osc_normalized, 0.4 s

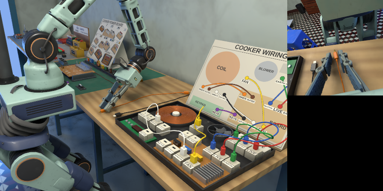R 234 -75 825, -76 -9 -65, -12 99 0, 22. Base. Camera -195 -942 1257, 53 76 -38, 82 -58 0

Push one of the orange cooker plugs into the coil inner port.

[0.000, 0.000, 0.000, 0.000, 0.000, 0.000, 1.00, 0.000, 0.000, 0.000]
